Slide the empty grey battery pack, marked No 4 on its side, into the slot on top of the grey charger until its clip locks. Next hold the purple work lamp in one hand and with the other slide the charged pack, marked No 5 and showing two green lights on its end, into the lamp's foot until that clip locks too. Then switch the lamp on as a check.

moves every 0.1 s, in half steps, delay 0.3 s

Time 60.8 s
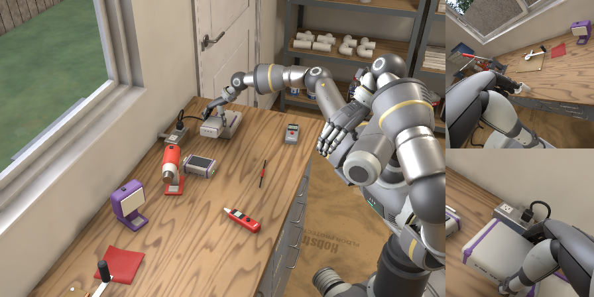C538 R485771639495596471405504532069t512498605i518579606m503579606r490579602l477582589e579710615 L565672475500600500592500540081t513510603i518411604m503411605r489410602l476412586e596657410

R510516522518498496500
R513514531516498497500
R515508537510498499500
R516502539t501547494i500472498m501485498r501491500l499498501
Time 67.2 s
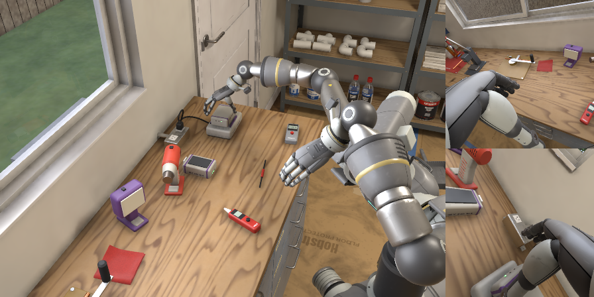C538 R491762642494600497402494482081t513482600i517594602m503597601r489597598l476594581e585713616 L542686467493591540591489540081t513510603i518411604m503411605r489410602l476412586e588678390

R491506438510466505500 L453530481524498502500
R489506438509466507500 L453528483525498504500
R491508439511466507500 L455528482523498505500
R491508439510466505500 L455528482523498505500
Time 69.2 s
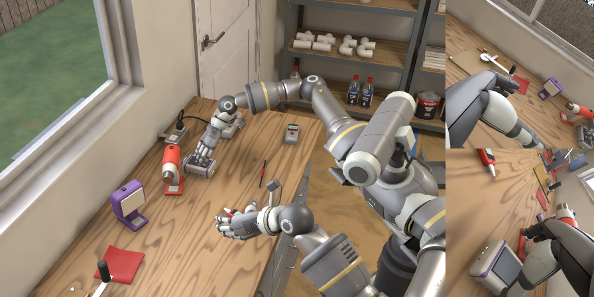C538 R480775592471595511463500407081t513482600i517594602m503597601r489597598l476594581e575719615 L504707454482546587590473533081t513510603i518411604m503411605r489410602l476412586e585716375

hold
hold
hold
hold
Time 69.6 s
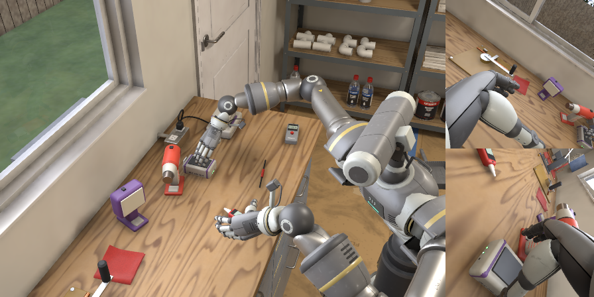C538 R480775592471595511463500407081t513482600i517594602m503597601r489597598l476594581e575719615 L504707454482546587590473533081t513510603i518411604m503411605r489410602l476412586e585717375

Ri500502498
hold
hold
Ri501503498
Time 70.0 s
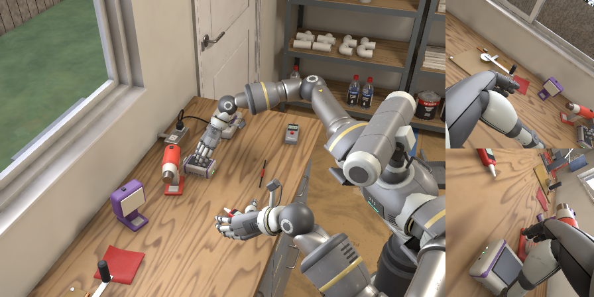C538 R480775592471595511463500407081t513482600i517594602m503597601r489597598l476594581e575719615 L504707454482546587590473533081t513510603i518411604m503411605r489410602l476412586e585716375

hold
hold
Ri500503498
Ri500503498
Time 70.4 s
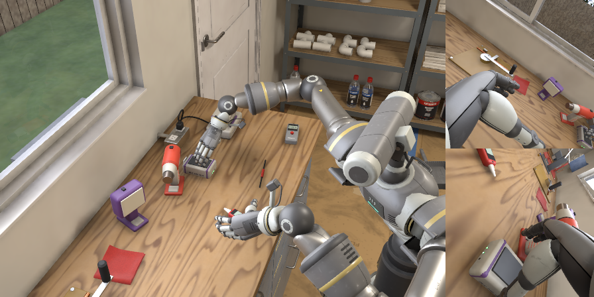C538 R480775592471595511463500407081t513482600i517593602m503597601r489597598l476594581e575719615 L504707454482546587590473533081t513510603i518411604m503411605r489410602l476412586e585716375

Ri500503498
Ri500503498
Ri500503498
Ri500503498
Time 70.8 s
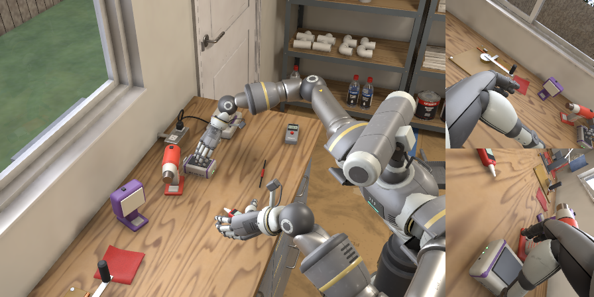C538 R480775592471595511463500407081t513482600i518593603m503597601r489597598l476594581e575719615 L504707454482546587590473533081t513510603i518411604m503411605r489410602l476412586e585716375

Ri500503498
Ri500503498
R498504501i500504498
R494518502
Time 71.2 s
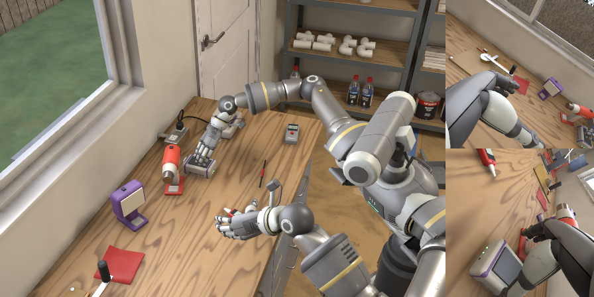C538 R480775592471595511463500407081t513482600i517593603m503597601r489597598l476594581e575719615 L504707454482546587590473533081t513510603i518411604m503411605r489410602l476412586e585716375

R491534503
R487542505i500503498
R486544503
R488538502 L500500500
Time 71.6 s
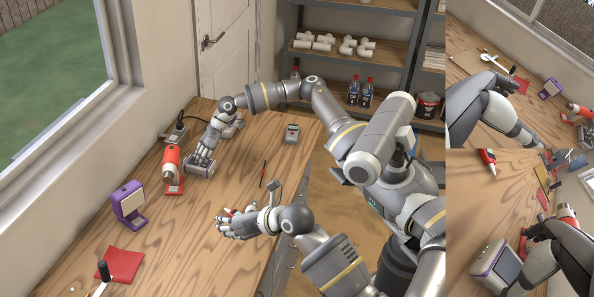C538 R480776593471595512463500407081t513482600i517593602m503597601r489597598l476594581e575719615 L504707454482546587590473533081t513510603i518411604m503411605r489410602l476412586e585716375

R491528503
R494514502
hold
hold
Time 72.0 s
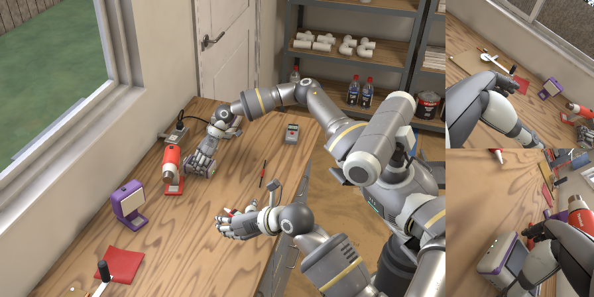C538 R477785593471595511463500407081t513482600i517593602m503597601r489597598l476594581e570721614 L504707454482546587590473533081t513510603i518411604m503411605r489410602l476412586e585716375

hold
hold
hold
hold
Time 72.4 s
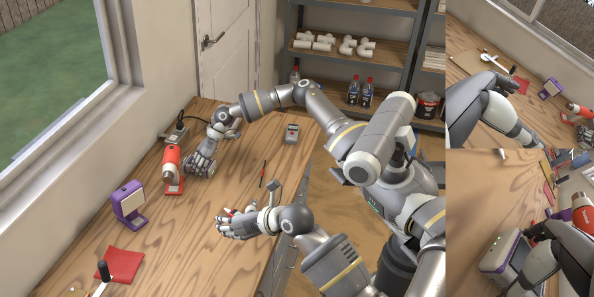C538 R476787593471595511463500407081t513482600i517593602m503597601r489597598l476594581e569722613 L504707454482546587590473533081t513510603i518411604m503411605r489410602l476412586e585716375

Rt500505502i500495502m500498501r500498501l500493505
Rt500508504i500491503m500494503r500495503l500491506
Rt500511504m500491503r500491504l500490506
R501502502t500511503i501501500m500489503r500490503l501491505
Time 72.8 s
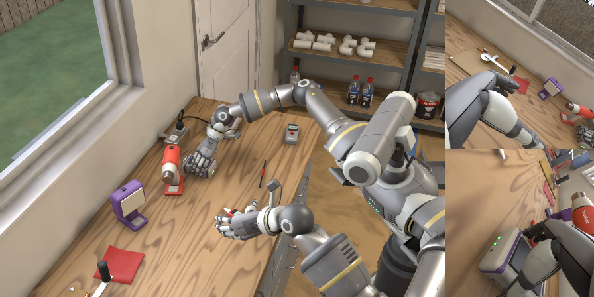C538 R477787594471595511463500407081t513482600i517593602m503597601r489597598l476594581e569722613 L504707454482546587590473533081t513510603i518411604m503411605r489410602l476412586e585717375

Rt500501501m500489502r500489501
R500502500m500490500r500490500l500498501
Rm500496500r500495500l500498501
Rm500496500r500495500l500498501
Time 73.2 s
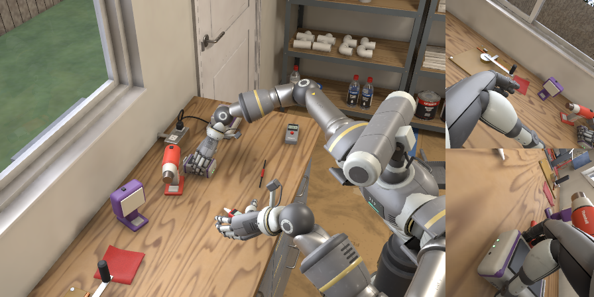C538 R477787594471595512463500407081t512489603i517586605m503588605r489588602l477583589e569722613 L504707454482546587590473533081t513510603i518411604m503411605r489410602l476412586e585716375

Rt501512503i499494502m500498500r500499500l499500500
Rt501532504i499484504m500493500r500496500l500501500
Rt502549499i499475503m500487499r500495500
Rt502548497i500475503m500485499r500492500
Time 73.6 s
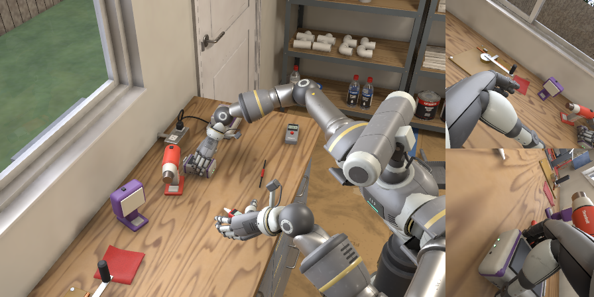C538 R477787594471595512463500407081t512488603i518589604m503580605r489580602l477579590e569722613 L504707454482546587590473533081t513510603i518411604m503411605r489410602l476412586e585717375

Rm501484498r501491500
Rt502543497r501490501
hold
hold
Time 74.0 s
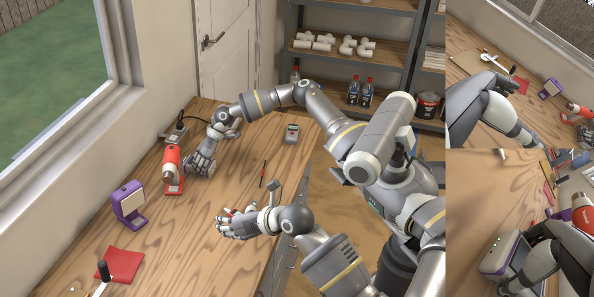C538 R477787594471595512463500407071t512497605i517583606m503579605r489580602l477580590e569722613 L504707454482546587590473533081t513510603i518411604m503411605r489410602l476412586e585716375

hold
Lt500503499i500496498m500498499
Lt499510495i500489494m500492496r500495498l500498499
Lt499516491i500483490m500488493r500488493l499492495
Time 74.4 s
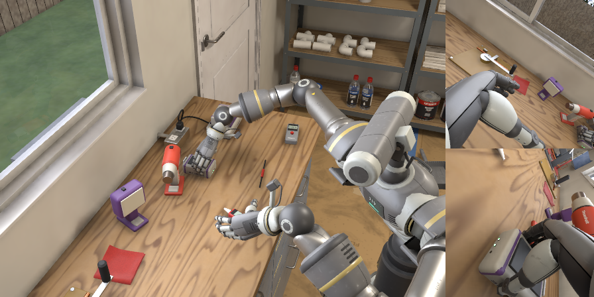C538 R477787594471595512463500407071t512497605i518583606m504579605r490579602l477580590e569722613 L504707454482546587590473533081t513510603i518411604m503411605r489410602l476412586e585717375

Lt499516488i500482487m500483488r500486491l499489491
Lt499511491i500487489r500486489l498485486
Lt499506494i500496495m500491493
Li500497497r500494495
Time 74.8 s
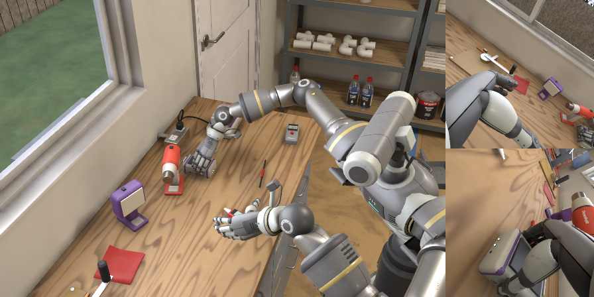C538 R477787594471595512463500407071t512497605i518583606m504579605r490579602l477580590e569722613 L504707454482546587590473533081t512520599i518403601m503403601r489404600l476410584e585717375

Ll499497496
R500498500 L501502502502500499500t502499501i500503502m500503502r500502502l501503503
R500480500t501542497 L503510503504498501500t502495504i500507505m500507505r500507505l502506507
R500458500 L506518504509498501500t501492507i500510508m500510508r500510507
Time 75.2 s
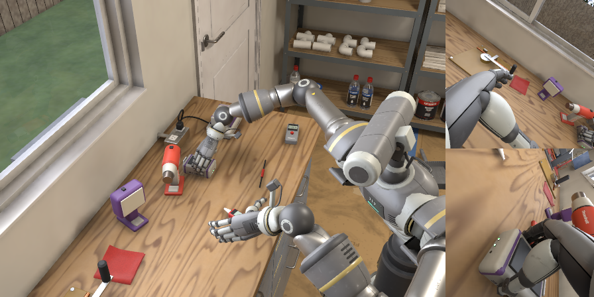C538 R477787594471595512463500407071t512497605i518583606m504579605r490579602l477580590e569722613 L504707454482546587590473533081t511531590i518391591m503390591r489391589l474396571e585717375

R502432493500502500500 L510524505511500502500t500489508i500510507m500511508r500510507l501505505
R507418478499506498500 L513530506514500504500i500505504m500505504r500504503l500504504
R516426454495514491500 L515540507518498502500t500495503i500502501m500502501r500504503
R523442428493520486500t499542497 L516546509520498502500t500496501i500508503m500504501
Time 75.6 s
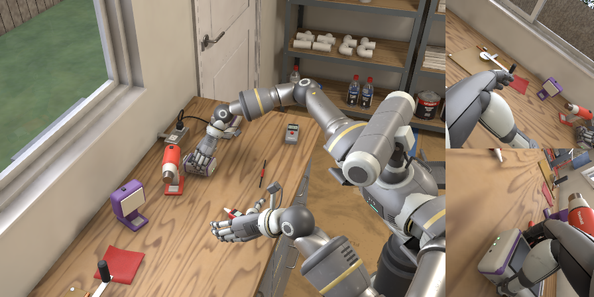C538 R477783594472595511463500407071t513497605i518583606m504579605r490579603l477580590e570721614 L504709455481543588590472533081t513527593i518397595m503396596r489396593l476401577e586719374

R528458412492526484500 L517550511520498503500t500505497i500502501m500502501r500501501
R530470406490528482500 L519552512523498505500t500503499
R532476406489528481500 L519552512522498503500t500497502
R532476406489530481500 L519552512522498503500t500482506i500508503m500504501e526550495
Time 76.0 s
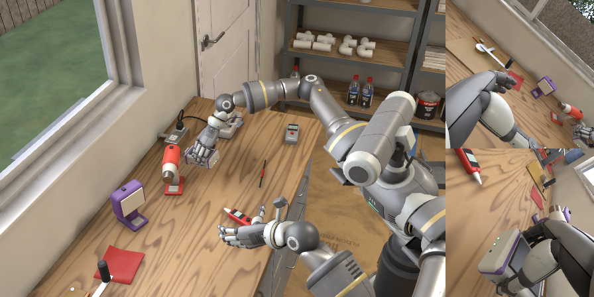C538 R480768584479597511454500411071t513497605i518583606m504579605r490579603l477580590e574718614 L507717457480532593591470530081t513518599i518404600m503402600r489403598l476405581e590727371

R530476405489530481500 L520552514524498502500t500499500i500499500m500500501e525554498
R530476406490528482500t498542497i500478502m499484499 L519552512525498504500t500499500i500501500m500501500e527562503
R530478406490528482500 L517552513523498505500t500507498i500496498m500498500r500501500
R532478406489530481500 L520550514522498503500
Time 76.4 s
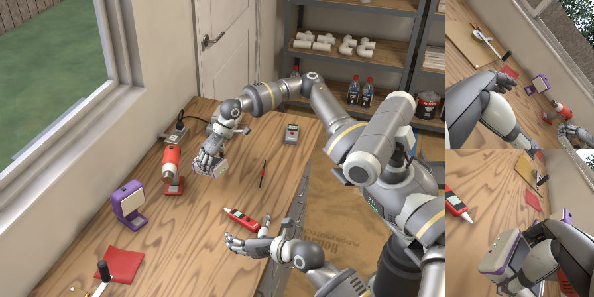C538 R487763564494600507437502423071t513497605i518583606m504579605r490579603l477580590e573715614 L511727460478515596591468526081t513514601i518406601m503404601r489402598l476405581e595738370

R532478406491530480500 L520552514522498503500t500503499
R530478406491528480500 L518552515523498505500
R530476406489528481500 L518552515522498503500
R532476406489530481500 L520550514522498503500
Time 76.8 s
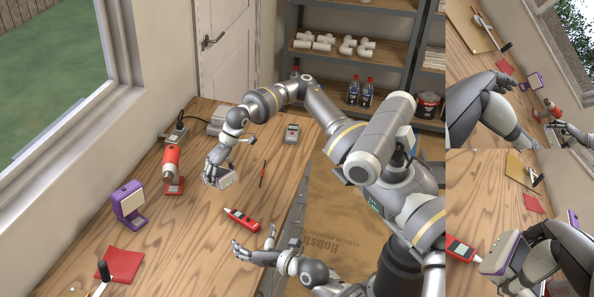C538 R495758543509600499422506438071t512497604i518581606m503579606r490579603l477580590e566717612 L515738463476498597591466522081t513517600i518405601m503403602r489403598l476405581e601753371

R533478408489530481500 L517548513522498503500
R533478408491528480500e422524449 L515546514520498503500
R531478408491528482500 L514542514518498502500
R530478411491528482500i500481502 L514536514518498502500e535558545
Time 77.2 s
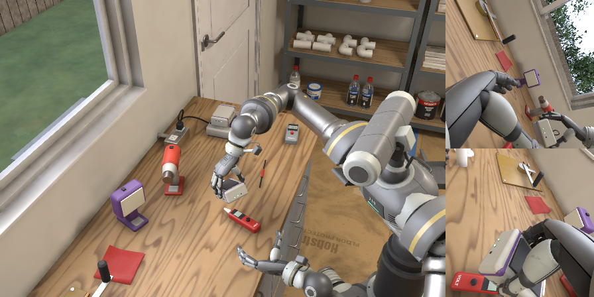C538 R502754523522597488412514455071t511497604i518581606m503579606r490579603l477580590e552723606 L519748466475481595592465517081t513518600i518404600m503403602r489403598l476405581e608769377

R528480418490526482500 L512530515516498503500e531552546
R525482427493522486500 L509524518513498502500e523542541
R523486439493520487500 L503514520509500501500e511534536
R518488449494516489500 L499506522504500501500
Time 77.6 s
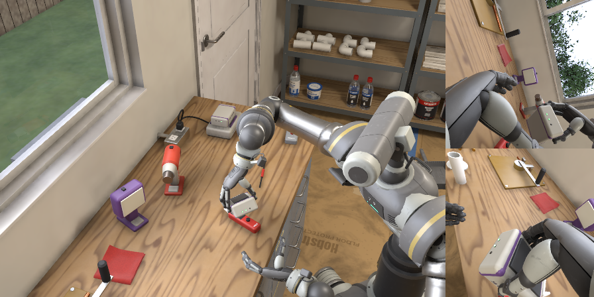C538 R508750505530593478407523470071t511497604i518581606m503579606r490579603l477580590e535728594 L522756468474469591592465514081t513518600i518404600m503403602r489403598l476405581e616782386

R514490461495512491500 L497498520503500501500
R511492471497510492500 L495494517
R505496483t501541497r500490500 L497496510
hold
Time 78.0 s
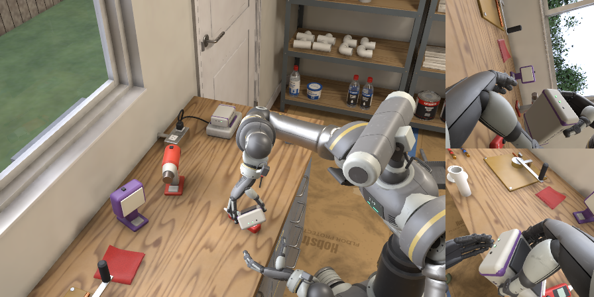C538 R514747489535587467407532484071t511497604i518582606m503579606r490579603l477580590e525730581 L523760472474461588593465512081t513518600i518404600m503403602r489403598l476405581e619790394

R501498502
hold
L499498504
L497494522500496500500
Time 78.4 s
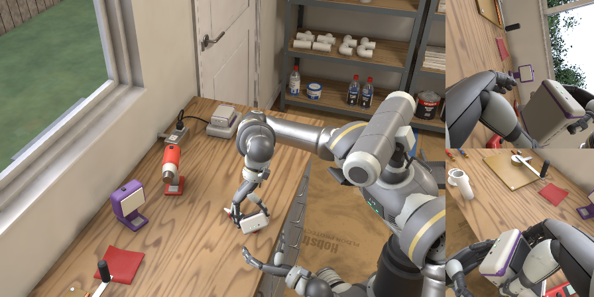C538 R515745484537585463407535489071t511497604i518582606m503579606r489579603l477580590e522730577 L523760475474460588593465512081t513518600i518404600m503403602r489403598l476405581e618792397

L493488539499494503500
Rt502541497 L487482547e486540581
L484480546500498500500e483534584
L487482541e486526573
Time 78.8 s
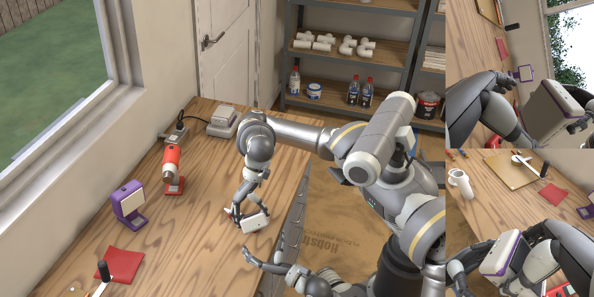C538 R516745484537585463407535488071t511497604i518582606m503579606r489579602l477580590e522730577 L522759477473460588593465512081t513518600i518404600m503403602r489403598l476405581e617794400

L490486531
L495494517
hold
hold
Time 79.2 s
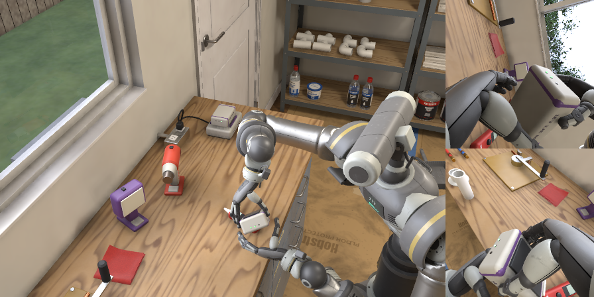C538 R516745484537585463407535488071t511497604i518582606m503579606r489579602l477580590e522730577 L520755485472460587593466514081t513518600i518404600m503403602r489403598l476405581e614801417

R500496500 Lt500499501i500499500m500502501r500499500l500502501
Lt500495503i500503502m500505503r500502502l500508506
Lt500491504i500507504m500508503r500506504l500509506
Lt500489503i500510504m500510502r500509504l500509506
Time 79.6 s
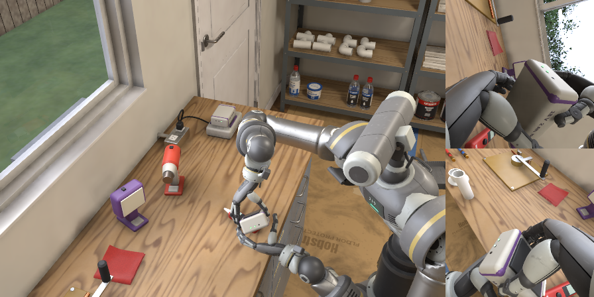C538 R516745484537585463407535488071t511497604i518582606m503579606r489579602l477580590e522730577 L519754488472460587593466514081t513518600i518404600m503403602r489403598l476405581e613802420

Rt503540498 Lt500489502i500510503m500511501r500511502l501509504
Lt500491501i500510501m500511500r500511501l500504502
Lt500496500i500495498m500505500r500511500
Lt500509497i500496499m500501500r500505500l500502501
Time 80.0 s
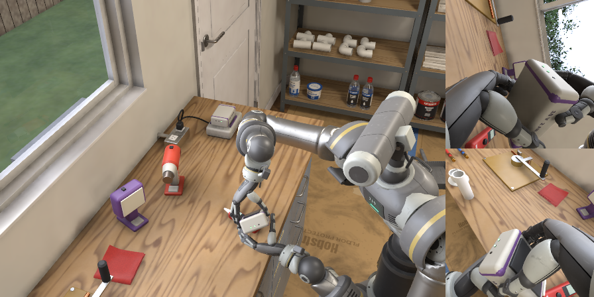C538 R516745484537585463407535488071t511497604i518582606m503579606r489579602l477580590e522730577 L519754488472460587593466514081t513512603i518408603m503410605r490407601l476414587e613802420

Lt500490501i500512502m500505500l500504502
L500498500t501469501i500526503m500510500r500505500l500503501
Lt502455496i499530500m500514499r500507500
Li499524500r500508500
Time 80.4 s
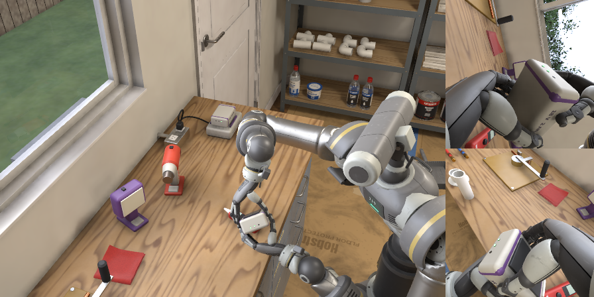C538 R516745484537585463407535488071t513497604i518582606m503579606r489579602l477580590e522730577 L519754488472460587593466514077t513505603i518412604m503419605r490420602l476419590e613802419

Rt500541498i500481502r500490501 Lt503451494i500530496m500520497r500508500l500501500
Ll500503500
Lt503451495l500503500
Lt503452495i499529497m501519498l499501499
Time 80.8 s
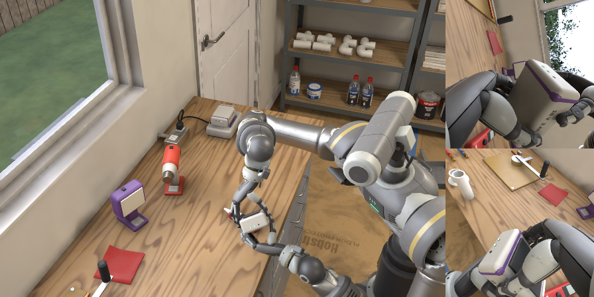C538 R516745484537585463407535488071t513497604i518582606m503578606r489579602l477580590e522730577 L519754488472460587593466514068t513502604i517421605m503421605r489421602l477425592e613802419

Rt499541498m501484499r500491500
Rt499539498i500482502m501485499r500492500
R502502499t499519502i500492502m500493500r500496500 Lt503451494r501509501l499498498
Rt501500500i500500501m499500500r501500500
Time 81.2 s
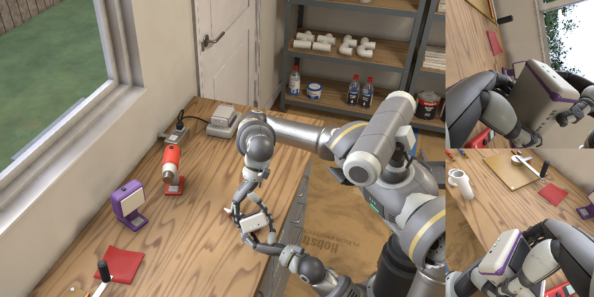C538 R515745484537585463407535488071t513497604i517582606m503578606r489579603l477580590e522730577 L519754488472460587593466514069t513503605i518421605m503421605r489421602l478431593e613802419

Rt500499500i500499500r500501500l500501500
Ri500497501m500501500 Lr500507500
Rt500502501i500498501r500501500l500501499
Rt500502501i500499500m500502500r500502500l500502499
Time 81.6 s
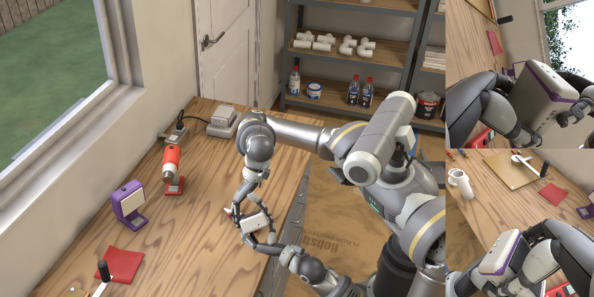C538 R515745484537585463407536489075t513495604i517586605m503579606r489579603l477580590e522730577 L519754488472460587593466515068t512502605i517421605m503421605r489421602l477431592e613802419

Rt500499500i500503499m500506500r500506500l500505498
Rt500496498i501510495m500511498r500510499l499509495
Rt500492496i501512492m501513496r500513496l499512493
Rt500491495i501515489m501510495r500510496l500508495
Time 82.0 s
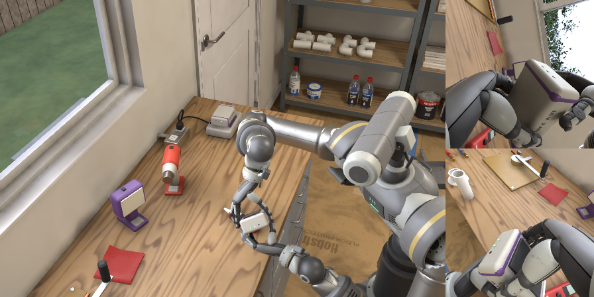C538 R515745484537585463407535489080t513491603i517586605m503580606r489581603l477579590e522730577 L519754488472460587593466515068t512502605i517421605m503421605r489421602l477430591e613802420

Rt500495497i500506495l500506496
Rt500499499i500500501r501503498
Ri500495504m500501500
hold
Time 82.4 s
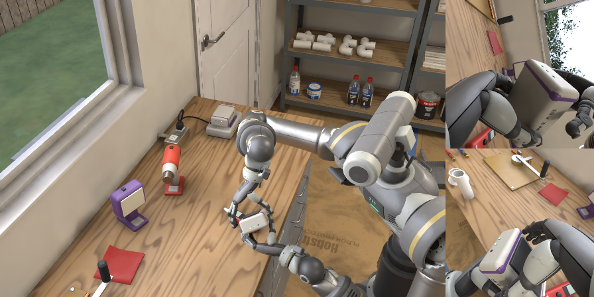C538 R516745484537585463407535488081t513485601i518596600m503593603r489593601l477590584e522730577 L519754488472460587593466515068t513502605i517421605m503421605r489421602l477430591e613802419

hold
R499496503
R493482509
R484464516
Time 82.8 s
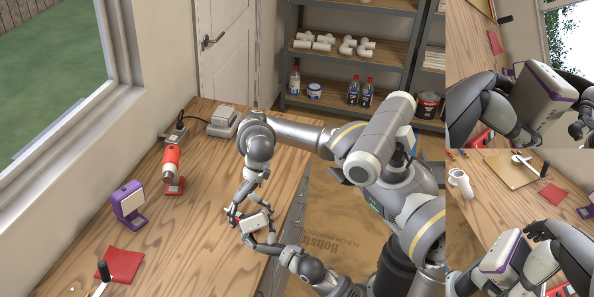C538 R516745484537585463407535488081t513482599i518597599m503596601r490597598l477594581e522730577 L519754488472460587593466514068t513502605i517421605m503421605r489421602l477430591e613802419

R473450525500502500500 Lt502452494i501530497r501508500
R457444534501506502500
R437456544506512504500
R421474547508518506500
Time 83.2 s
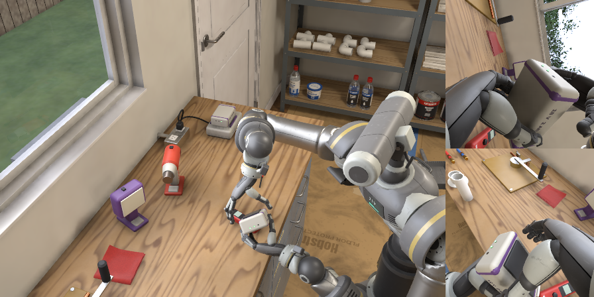C538 R514743485537585463407535488081t513482599i518597600m503596601r490597598l477594581e523728578 L519754488472460587593466514068t513502605i517421605m503421605r489421602l477430591e613802419

R410490547509522507500 L497498492503502501500
R409500547510522509500 L495494485505504502500
R408506545512524509500 L491490475507508502500
R408506545512524509500e497492497 L490486472510510503500
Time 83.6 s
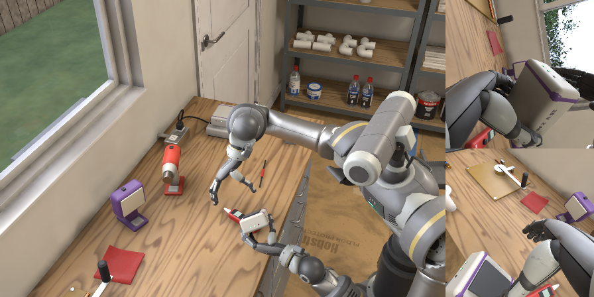C538 R501732494532587463406533498081t513482599i518597600m503596601r490597598l477594581e524725580 L519754488472460587593466514068t513502605i518421605m503421605r489421602l477430591e613802419

R407506543512524511500e496492495 L486484467512510504500
R408506545510524511500 L485484463512512504500
R410506545510524509500 L483480457515512505500
R408506545512524509500 L481480452517512505500
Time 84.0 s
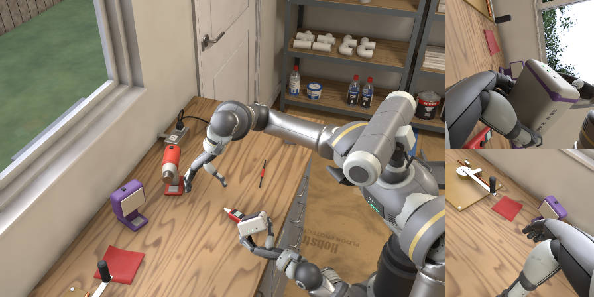C538 R480733505520592466405527516081t513482599i518597600m503596601r490597598l477594581e524724580 L517752484477455586594467508068t513502605i518421605m504421605r490421602l477430591e610798410

R407506543512524509500 L480482450517512505500
R409506543510524509500 L479480448515512505500
R410506545510524509500 L483478453515512505500
R408506545512524509500e482486462 L485478459513512506500
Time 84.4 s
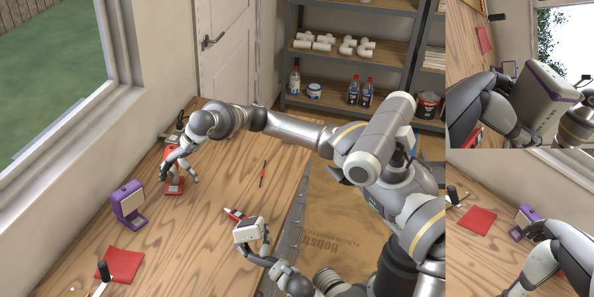C538 R460735515508595471408519535081t513482599i518597600m503596601r490597598l477594581e522723577 L514749475486445582595470495068t513502605i518421605m504421605r490421602l477430591e601780389

R407506543512524511500 L487482462510512505500
R411508542510522511500 L488484466510512505500
R422520536510520509500 L490486472510510503500
R432530528507518508500 L489486476510508503500
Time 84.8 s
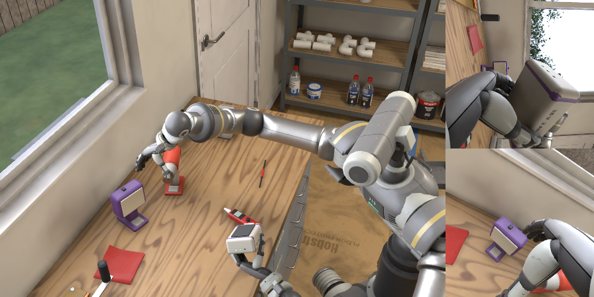C538 R439736525498598478415510552081t513482599i518597600m503596601r490597598l477594581e518722569 L510745464495436576595474484068t513502605i518421605m504421605r490421602l477430591e594760378

R454542514504510505500 L490488478508506504500
R478550504503504501500 L493490481507506502500
R493546498501502502500 L495490485505506502500
R497534497 L496492489505504502500
